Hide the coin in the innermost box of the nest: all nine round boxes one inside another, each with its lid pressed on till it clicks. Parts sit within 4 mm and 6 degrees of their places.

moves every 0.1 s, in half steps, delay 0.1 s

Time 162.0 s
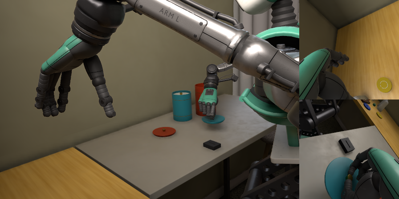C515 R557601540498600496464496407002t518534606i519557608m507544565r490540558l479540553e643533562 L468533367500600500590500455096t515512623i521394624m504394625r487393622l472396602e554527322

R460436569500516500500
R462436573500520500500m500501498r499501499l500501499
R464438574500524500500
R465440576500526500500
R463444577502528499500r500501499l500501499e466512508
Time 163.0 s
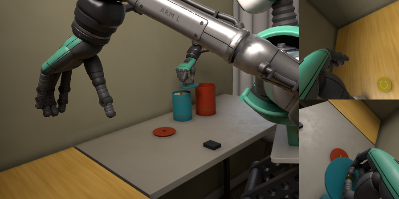C515 R536574581497600496429495430002t518534606i519557608m507545562r490542556l478542551e623542565 L468533367500600500590500455096t515512623i521394624m504394625r487393622l472396602e554526322

R473524553503512501500
R485526530503508501500
R495518513
hold
hold
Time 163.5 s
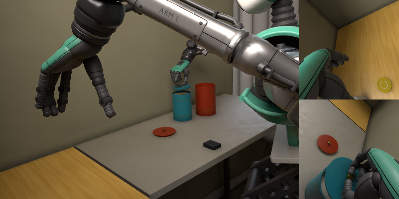C515 R531579591497600497423496436002t518534606i519557608m507545562r490542556l478542551e617544565 L468533367500600500590500455096t515512623i521394624m504394625r487393622l472396602e554526322

hold
R498516501502500499500t502512494i502487493m500500501l501499501
R498532501504500500500t503519489i504481488r500501501
R498532501t503521487i505480486r500501500
R501522502t503522486i505479485l500500499
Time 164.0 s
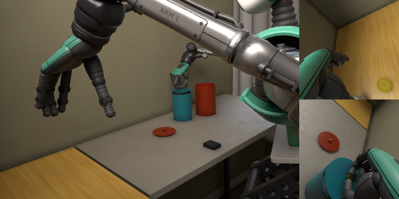C515 R531584592497600499423497436001t518534606i518557608m507545563r490543557l479541552e618545565 L468533367500600500590500455096t515512623i521394624m504394625r487393622l472396602e554526322

R500518500
R500518500
R500522500
R500530500
R501530502
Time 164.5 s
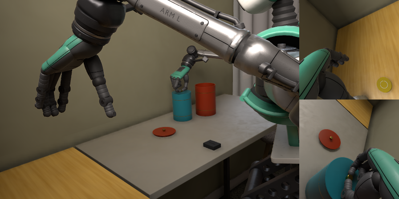C515 R531587591495600499423496436001t518535606i519557607m507545563r490543556l478541551e618546565 L469533367500600500590500455096t515512623i521394624m504394625r487393622l472396602e554526322

R501530502
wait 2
R501518502
R501506502
R500496500
R502484499
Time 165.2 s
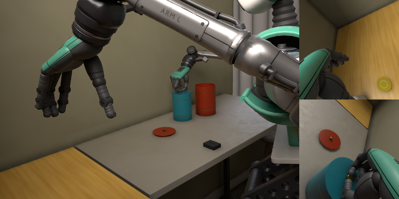C515 R531587591496600499423496436001t518535606i519557608m507545563r490543556l478541551e618546565 L468533367500600500590500455096t515512623i521394624m504394625r487393622l472396602e554526322

R502464499
R500440500500500500500
R502422499
R504406498
R504394500499502498500
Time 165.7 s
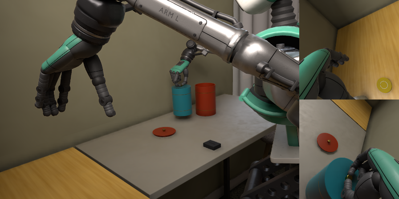C515 R531575592497600499423497436001t518535606i518557609m507545563r490543556l478541551e616542565 L468533367500600500590500455096t515512623i521394624m504394625r487393622l472396602e554526322

R505390502499504498500e479468502
R511398504498506501500e485464504
R514406507498506501500e486468502
R517422510500508500500e489476500
R523436512500510500500e498478501
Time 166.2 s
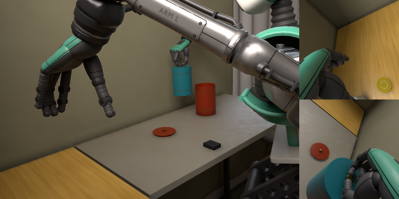C515 R533549593497600498420496440001t518535606i518557609m507545563r490543556l478541551e612535566 L468533367500600500590499455096t515512623i521394624m504394625r487393622l472396602e554527322

R534446518500514500500e513480501
R545450524500518500500e524482501
R559460527500518500500e537488500
R571468528500518500500t502522486i505478483m500500499e548490499
R577484528500518500500e559496496
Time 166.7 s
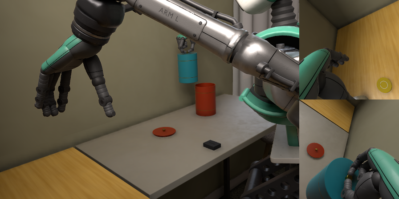C515 R545537600496600498412496452001t519535606i518557609m507545563r490543556l478541551e620531566 L468533367500600500590499455096t515512623i521394624m504394625r487393622l472396602e554526322

R577496528499518498500e564496492
R566506522499514498500
R550514516500512500500
R532518508500508500500
R517514504500506500500
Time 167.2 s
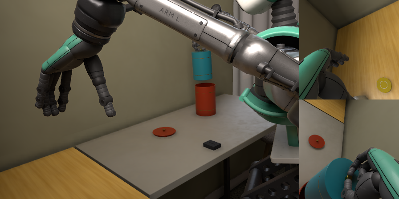C515 R562539606497600499406496465001t518535606i519556609m507545562r490543556l478541551e635530564 L468533367500600500590500455096t515512623i521394624m504394625r487393622l472396602e554527322

R506506499
hold
hold
hold
hold
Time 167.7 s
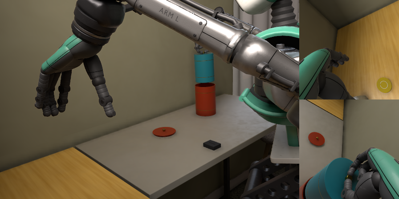C515 R563541607497600499406496466001t518535607i519556609m507545562r490543556l478541551e637529564 L468533367500600500590500455096t515512623i521394624m504394625r487393622l472396602e554527322

hold
hold
hold
hold
hold
